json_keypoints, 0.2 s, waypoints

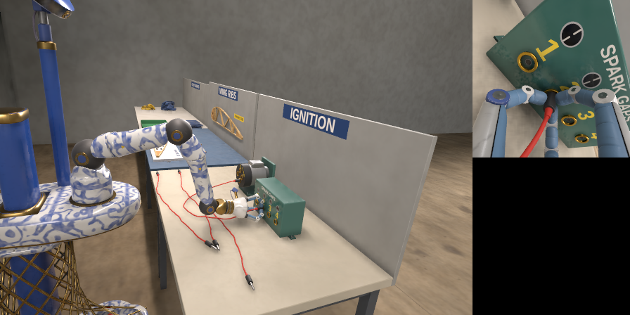R 728 -112 48, 98 0 -18, 9 -87 48, 12, tips 0 -16 131, 13 8 130, -10 6 130. Base. Camera 198 -1091 625, 35 89 -30, 93 -35 7
{"arm": {"points": [609.8, -112.2, 69.9, 726.2, -97.5, 40.2, 729.3, -125.7, 55.8], "thumb": [0.0, -15.8, 130.7], "index": [13.2, 7.6, 130.1], "middle": [-9.6, 6.4, 130.2]}, "base": [0.0, 0.0, 0.000]}

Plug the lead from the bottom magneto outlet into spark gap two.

{"arm": {"points": [603.3, -112.0, 72.6, 719.6, -96.0, 42.1, 722.9, -126.9, 59.2], "thumb": [0.0, -17.6, 131.2], "index": [15.2, 9.1, 130.4], "middle": [-10.4, 6.9, 130.2]}, "base": [0.3, 0.0, 0.000]}
